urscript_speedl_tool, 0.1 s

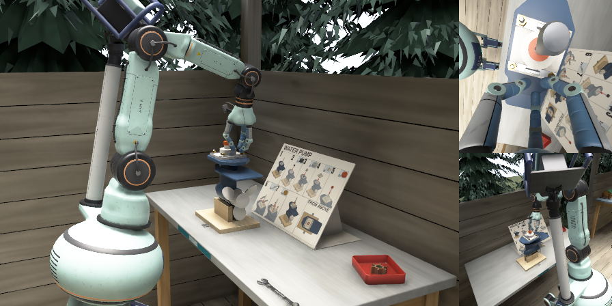R 30 300 1611, -12 98 16, 98 8 20, 19, tips 0 -17 147, 15 9 147, -15 9 146. Base. Camera 1313, 0 20 98, 100 0 0

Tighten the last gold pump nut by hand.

speedl(in_tool([0.002, -0.066, 0.000, -0.23, -0.01, -1.91]), a=5)
rq_move(222)
set_thumb([0.000, 0.000, 0.000])
set_index([0.000, 0.000, 0.000])
set_middle([0.000, 0.000, 0.000])
set_base([0.000, 0.000, 0.00])
